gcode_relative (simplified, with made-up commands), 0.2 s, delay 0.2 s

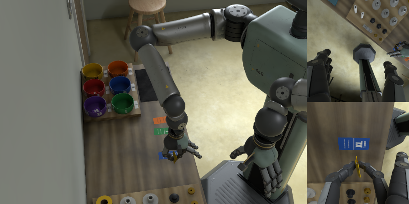R 435 -147 867, 0 1 -100, -89 46 1, 0, tips 0 -12 146, 23 95 136, 0 5 148, -23 95 135. L 449 187 1183, 0 0 -100, 0 -100 0, 126, tips 0 76 145, 23 -74 147, 0 -74 147, -23 -74 147. Base. Camera 1073 473 2172, -43 -51 -74, -76 65 0

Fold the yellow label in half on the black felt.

T1 G91 G1 X-28.1 Y-36.7 Z-0.2
T1 M100 (index) 0.0 -3.4 1.7
T1 M100 (ring) 0.0 -4.7 3.1
T2 G91 G1 X-0.4 Y-1.0 Z0.3
